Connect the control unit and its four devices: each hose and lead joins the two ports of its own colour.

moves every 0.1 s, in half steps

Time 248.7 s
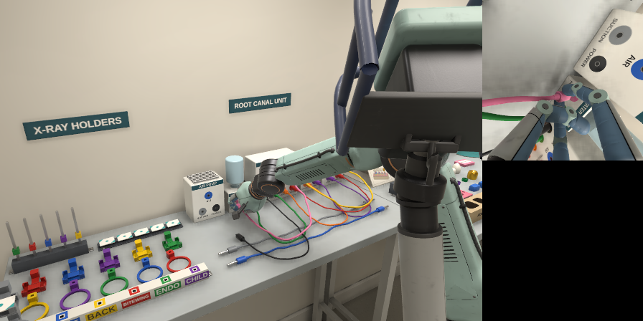C522 R497634478464570561465429561020t500528602i513500644m487501644e582555389

hold
hold
R494502510
R491500516
R490500519
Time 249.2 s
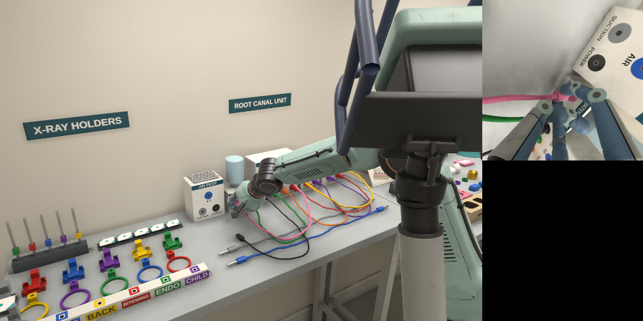C522 R497634479464570561465429561021t500528602i513497643m488497643e581556390

R490502519
R493504516
hold
R497504505
R500504500
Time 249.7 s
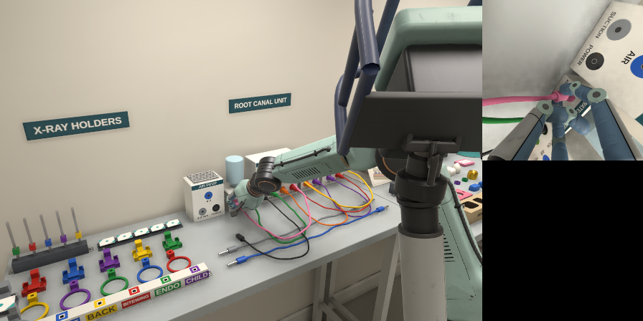C522 R496634481464570561465429561021t500528602i513496643m488497643e581556391

R500504500
hold
hold
Ri500503498m500503498
Ri509506499m491506499
Ri509506498m491506498
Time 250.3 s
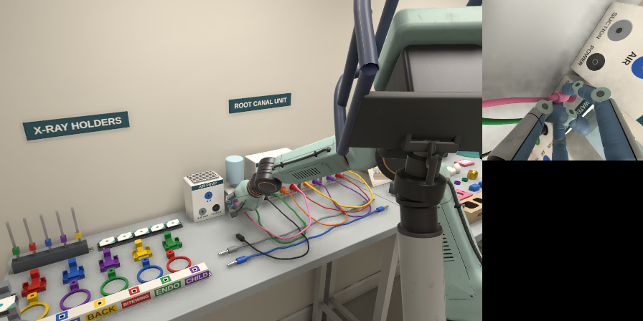C522 R496634481464570561465429561025t500528602i517500642m484501642e581556390

Ri509505498m491505498
Ri506507502m494507502
Ri500506504m500506504
Ri496505504m504505504
Ri495503503m504502503
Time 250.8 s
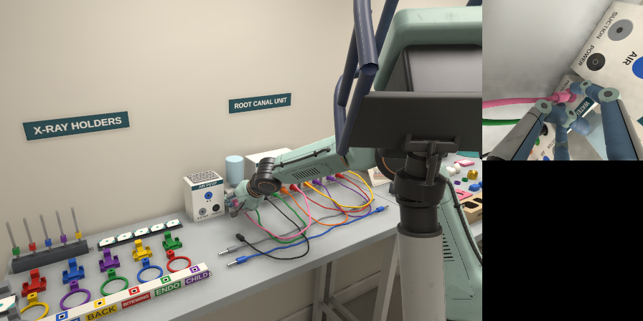C522 R496634481464570561465429561034t500528602i522509645m479509645e581556391

Rm503501502
hold
hold
hold
R503500493499500496500
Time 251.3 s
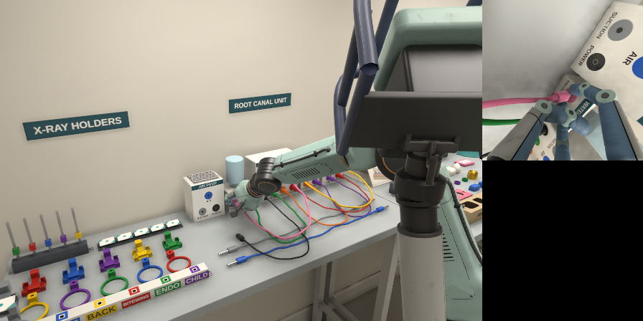C522 R496634481464570561465429561031t500528602i519510646m481510647e581556391

R505500487497502495500
R508498482493502495500
R510498479490504494500
R509498477488504492500
R509498475488504494500
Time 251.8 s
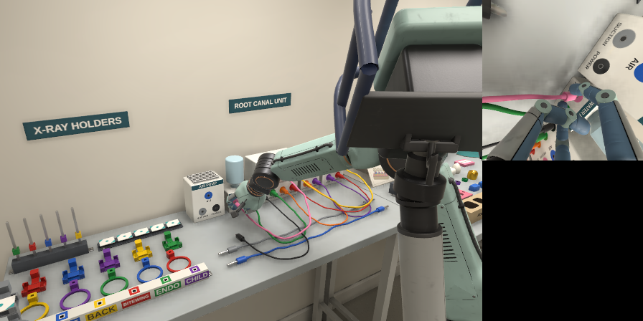C522 R498634475470577556463436567031t500528602i519510646m481510647e582555389

R506500482493502495500
R504500491
hold
R502500498498500500500
hold
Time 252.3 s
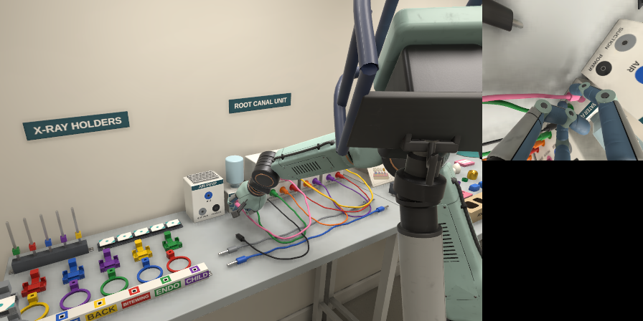C522 R499634473471579555462438569031t500528602i519510646m481510647e582555388

R500500500
hold
hold
Ri494497501m506497501
Ri493497500m507497499
Ri492496499m508496498
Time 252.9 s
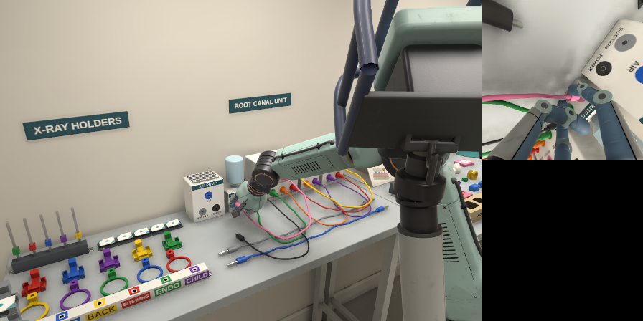C522 R499634473471579554463439569028t500528602i516509647m484509647e582555388

Ri491495497m509495497
Ri491495497m509495497
Ri492495497m508495497
Rm509495496
Rt500500499i490496495
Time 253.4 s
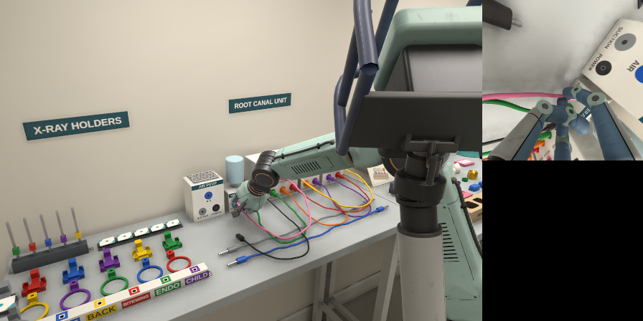C522 R499634473471579554463438569016t500528602i508504646m490505646e582555388

Rt500500498i488496493
Ri487496492m509496496
Ri486497492
Rt500500501i486498492
Rt500500502i485499492
R498500502t500500501
R497500505
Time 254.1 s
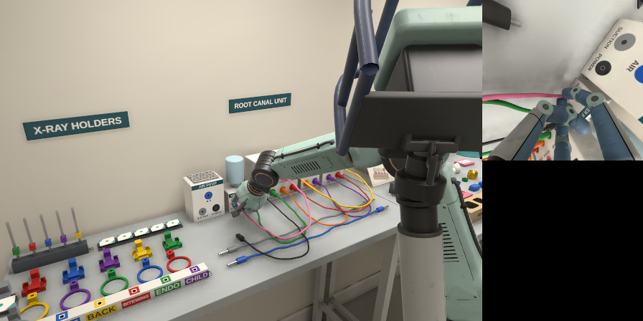C522 R499634473471579554463439569015t500528602i507503645m490504646e582555388

R496498509
R495498513500500502500
R491498516
R490498519498500502500t500499498i492502497
R489500523493500514500t500499499i489505497
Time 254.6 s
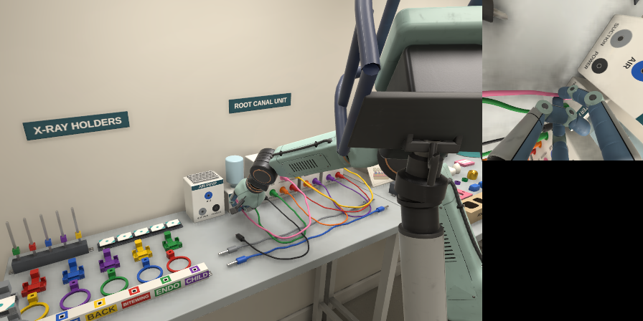C522 R498633475471579554463439570015t500528601i506497643m489497644e581556390

R489502525488500521500i488505497
R487500525499500504500t500500501i487504497
R482500529513500483500t500501501
R480502529517500474500i491507499
R481504533517502476500
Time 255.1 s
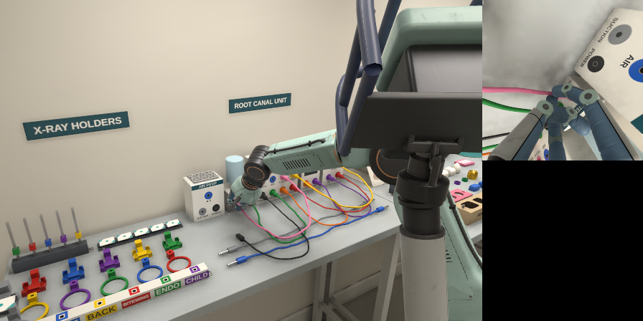C522 R496632479475579556459440569025t500528601i506486639m490485640e578558392

R483506535507500494500
R483506535497500513500t500499498
R487508534495500515500
R487508532500500510500i495510503
hold
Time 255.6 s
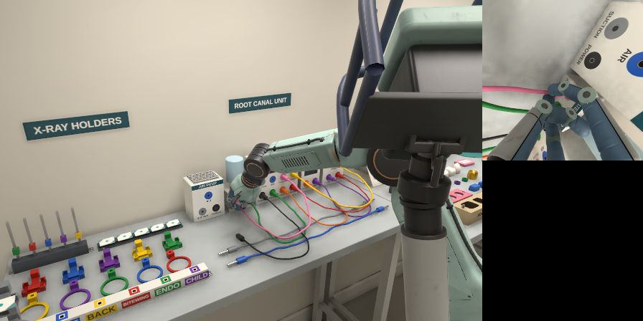C522 R495632481472579554463439570029t500528599i507481637m491482638e577559393

R486510528503498503500t500500501m508518505
Rm505510503
R489508517
R491510516501500504500
R494510512495500515500
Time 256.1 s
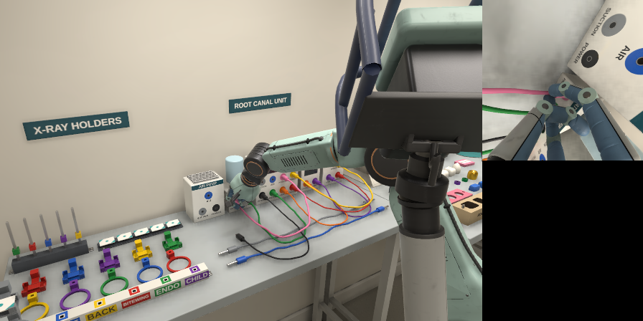C522 R495632482470579553464439571029t500528601i506482637m490482638e576559394

R496510511491500523500
R492510512499500506500
R489508513513500483500
R485508516519500473500
R485508518517500476500
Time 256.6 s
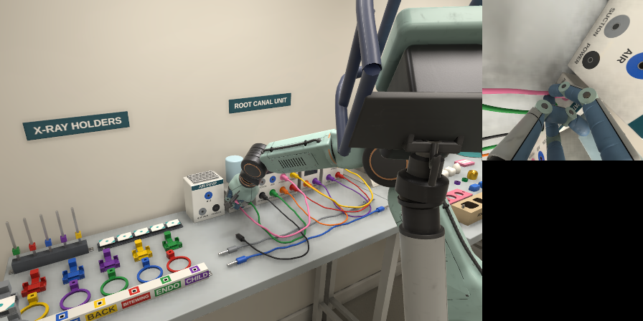C522 R495632482474579555461439569029t500528600i506482637m490482638e576560394

R488508521505500495500
R493508522495500513500
R493508522495500515500
R490508521500500508500
hold
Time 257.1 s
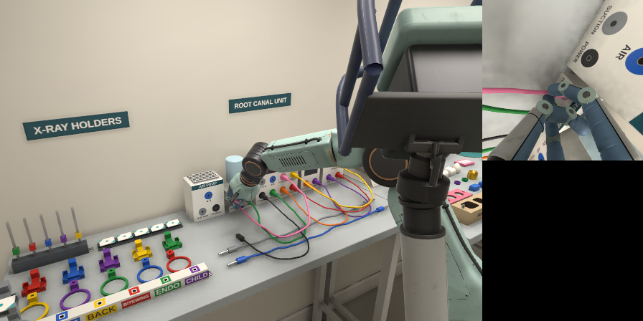C522 R495632483472580554463440570031t500528601i507480637m490481637e576560395

hold
R497510505
R503510493
R503508495
R498508502i494505500m507506501
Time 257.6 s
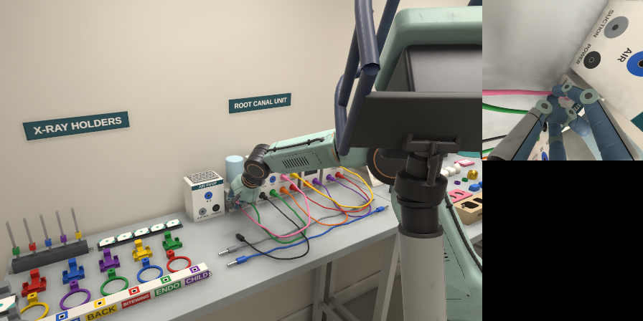C522 R495632481472579554463439570023t500528600i507487640m490487641e577559393

Ri493502498m507504499
Rt500500501
Ri510505505m490505504
Ri508504502m494504500
Rt500500498
R498502502t500500497i506504501m495504500
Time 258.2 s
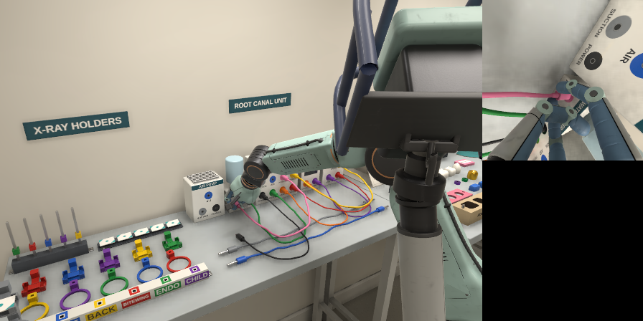C522 R495633482472579555463439570026t500528600i514490642m485490640e577559393

Ri508505502m493506502
Ri510506503m491507504
Rt500500501i505510504m494511505
Ri500512503m500512504
Ri497511501m503510502
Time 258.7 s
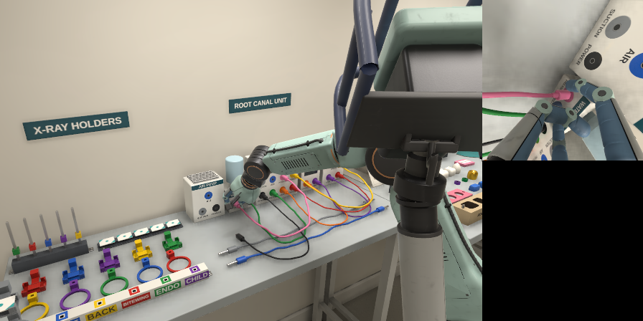C522 R495633481472579555463438570032t500528599i522501646m477502646e577559393

Rt500500502i497508501m504507501
Ri498505500
Rt500501502m502503500
hold
R502498498t500500501
R504484489
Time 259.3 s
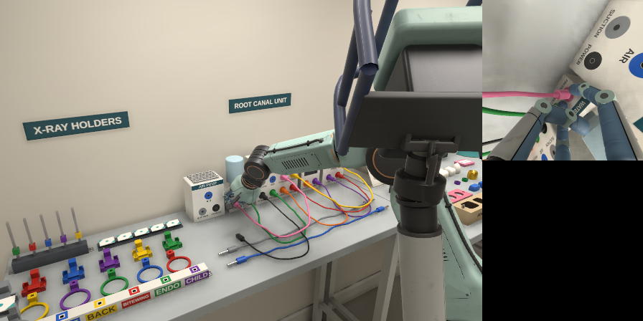C522 R495632481472579555463438570031t500528602i518510647m482510646e577559393

R509468475
R512458452500498500500
R513458429498496500500
R510470408498494500500
R508484392498494498500
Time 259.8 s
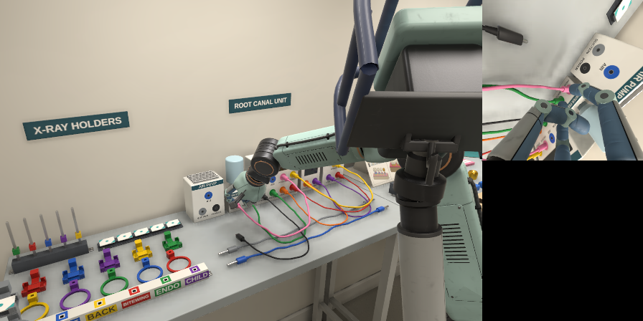C522 R498623463469579554461438568031t500528602i518510647m482510646e586552384

R504502397498494498500
R502516409
R500526434498496498500
R499530461
R500528482
